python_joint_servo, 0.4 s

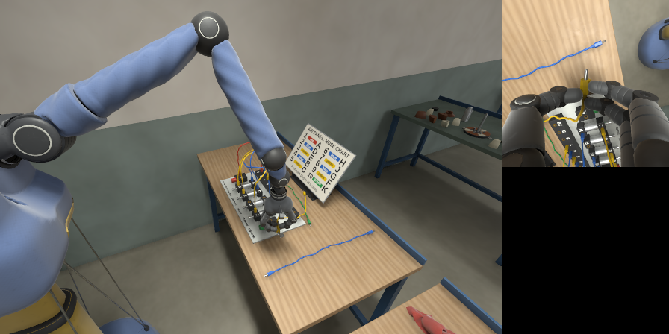R joints -13 118 -103 102 24 16 17, -69 -931 1038, -2 -1 -100, 28 96 -1, 4, tips 0 -16 159, 15 13 160, -15 9 161. Torso joints 923. Base. Camera -727 -630 1847, 79 -23 -57, -30 -95 -2
arm.servo_j([-0.220, 2.061, -1.797, 1.783, 0.421, 0.273, 0.300])
arm.gripper.move(0.004)
arm.move_thumb(0.000, -0.016, 0.159)
arm.move_index(0.015, 0.013, 0.160)
arm.move_middle(-0.015, 0.009, 0.161)
torso.move(0.923)
base.move(0.000, 0.000, 0.000)

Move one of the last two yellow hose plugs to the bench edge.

arm.servo_j([-0.239, 2.113, -1.809, 1.794, 0.457, 0.323, 0.199])
arm.gripper.move(0.000)
arm.move_thumb(0.000, -0.007, 0.154)
arm.move_index(0.015, 0.006, 0.156)
arm.move_middle(-0.015, 0.001, 0.156)
